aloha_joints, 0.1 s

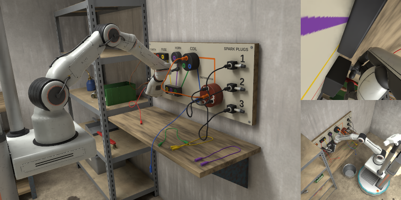R joints -15 50 74 -96 -60 -91, 770 422 953, 20 98 -1, -2 0 -100, 2, tips 22 49 155, 26 82 157, 9 64 90, -15 60 80, -31 59 73. Torso joints 512. Base. Camera -117 -1049 1315, 49 83 -26, 85 -52 -7
[-0.261, 0.880, 1.295, -1.684, -1.046, -1.581, 0.02, 0.022, 0.049, 0.155, 0.026, 0.082, 0.157, 0.009, 0.064, 0.090, -0.015, 0.060, 0.080, -0.031, 0.059, 0.073, 0.512, 0.000, 0.000, 0.000]

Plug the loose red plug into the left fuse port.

[-0.250, 0.858, 1.335, -1.674, -1.048, -1.606, 0.06, 0.024, 0.046, 0.155, 0.025, 0.087, 0.156, 0.009, 0.063, 0.097, -0.015, 0.058, 0.085, -0.031, 0.057, 0.077, 0.512, 0.000, 0.000, 0.000]
